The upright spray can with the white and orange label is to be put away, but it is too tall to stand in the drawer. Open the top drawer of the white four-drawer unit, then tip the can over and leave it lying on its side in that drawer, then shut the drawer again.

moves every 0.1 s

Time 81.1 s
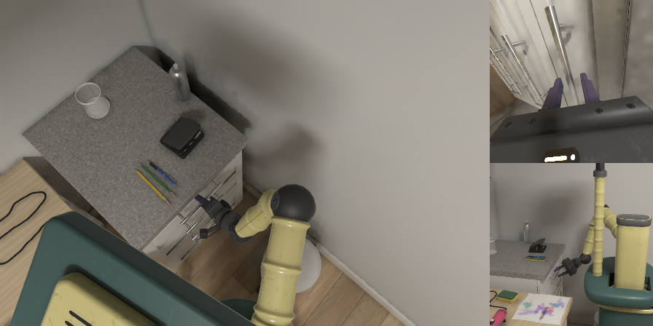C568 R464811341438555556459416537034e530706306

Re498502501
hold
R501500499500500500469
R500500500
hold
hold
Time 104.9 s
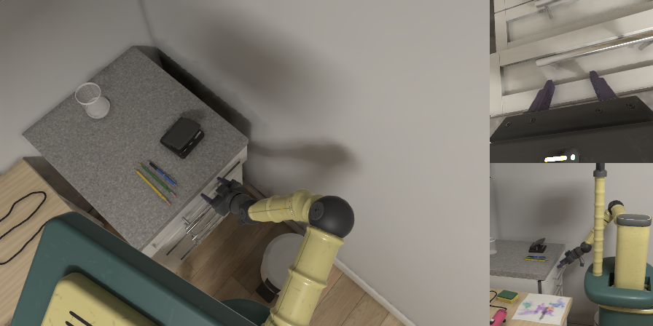C568 R473801350442562553433500426068e549702299

R489500509
R495500505
hold
R500500500
hold
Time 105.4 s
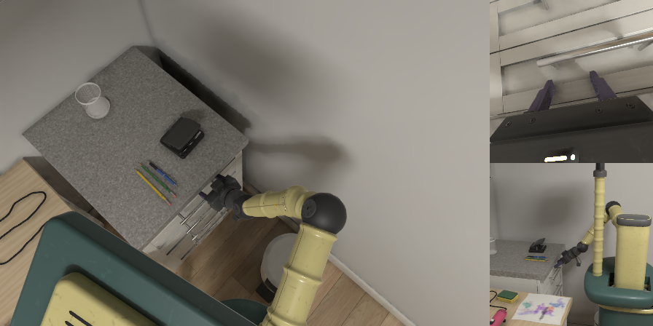C568 R470801353442561553433500426068e546703300

hold
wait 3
R501500500
hold
R500500500
hold
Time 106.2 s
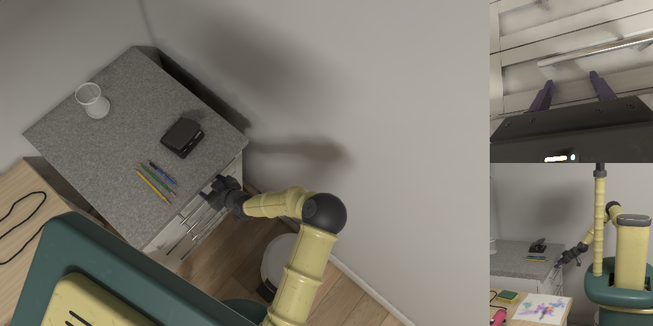C568 R470801353442561553433500426068e546703300

R500500500500500500503
R502499498
R505497496500500500511
R510493491
R515489485500500500514
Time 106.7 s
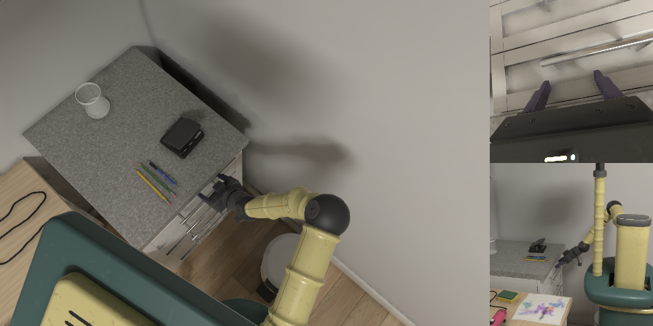C568 R473800351442562553433500426082e548701299

R521486481
R524484478500500500510
R525484478
R522485480500500500504
R516489484
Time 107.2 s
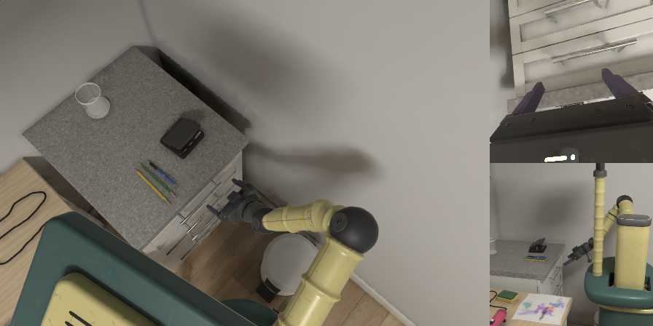C568 R485792340442562553432500426110e560692288

R510493490
R505496495
R502499498
hold
hold
